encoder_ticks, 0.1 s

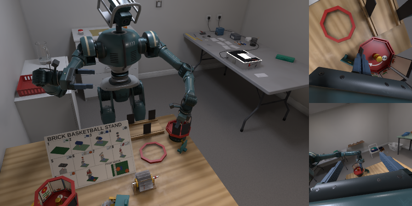R joints 58 38 -6 75 -63 88 -44, 542 -254 1313, 21 97 -7, 97 -22 -5, 110. L joints 66 30 -70 60 -96 89 -105, 546 210 912, -17 -21 -96, -76 65 -1, 2. Torso joints 474. Base. Camera 1436 -318 1789, -76 32 -57, 36 93 3
2708,2485,1980,2904,1335,3051,1542,110,2796,2394,1256,2727,951,3064,855,2,474,0,0,2048

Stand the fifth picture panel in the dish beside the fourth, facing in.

2708,2485,1980,2903,1335,3051,1542,110,2796,2394,1256,2728,951,3064,855,0,474,0,0,2048
